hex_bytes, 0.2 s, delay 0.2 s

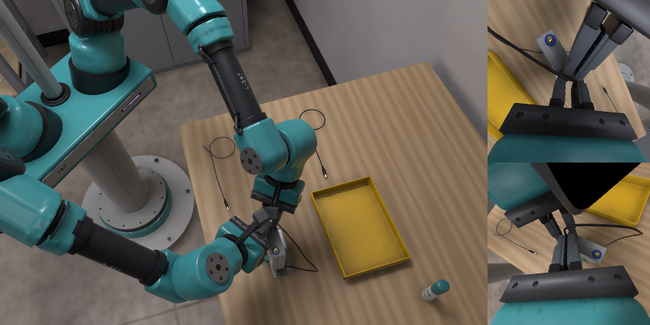R -6 791 294, 54 57 62, 75 0 -66, 2. L 13 808 327, -20 88 -44, -91 0 42, 13. Camera 939, -5 87 50, 100 6 0

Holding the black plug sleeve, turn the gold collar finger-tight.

8017FF802800800800FF17FB8027FB81C8027F3FF1
